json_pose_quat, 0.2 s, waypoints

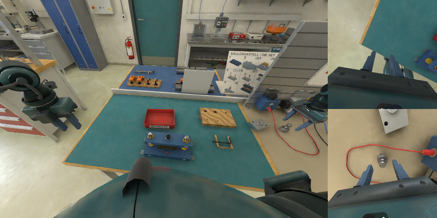R 337 -732 64, 1 0 -100, 100 0 1, 56. L 410 289 182, 1 0 -100, 0 -100 0, 38. Base. Head -10 45. Camera 109 -14 520, 70 -12 -71, -17 -99 0
{"right": {"position": [0.337, -0.732, 0.064], "rotation": [0.003, 0.706, 0.708, 0.002], "gripper": 0.056}, "left": {"position": [0.410, 0.289, 0.182], "rotation": [0.001, 1.000, 0.002, 0.003], "gripper": 0.038}, "base": [0.000, 0.000, 0.000], "head": [-0.173, 0.786]}

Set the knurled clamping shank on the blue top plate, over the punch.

{"right": {"position": [0.338, -0.732, 0.041]}, "left": {"rotation": [0.002, 1.000, 0.003, 0.004]}}
